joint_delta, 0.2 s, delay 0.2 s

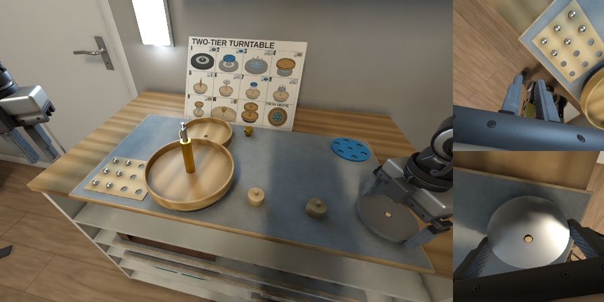R joints 88 86 -97 123 -95 83 -59, 330 -358 44, 0 0 -100, -99 -13 0, 110. L joints 116 67 -107 103 -78 95 -127, 419 340 170, -1 0 -100, 31 -95 0, 20. Torso joints 392. Base. Camera 124 -4 423, 75 -4 -66, -5 -100 0

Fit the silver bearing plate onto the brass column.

R500500500500500500500483 B500500500
